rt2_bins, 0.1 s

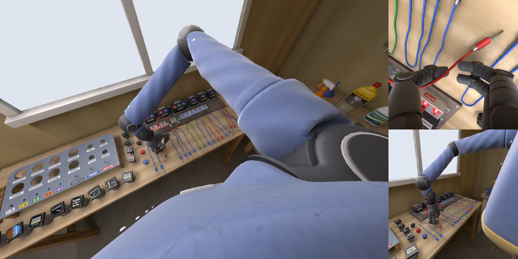R 581 -2 38, 14 -26 -96, -46 84 -29, 16, tips 0 -20 159, 15 18 160, -15 18 160. Base. Head -24 57. Camera 123 -33 855, 50 -22 -84, -40 -92 0

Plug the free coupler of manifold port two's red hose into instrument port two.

0 129 125 128 114 123 129 229 128 128 128 128 128 128 128 128 128 128 128 128 128 128
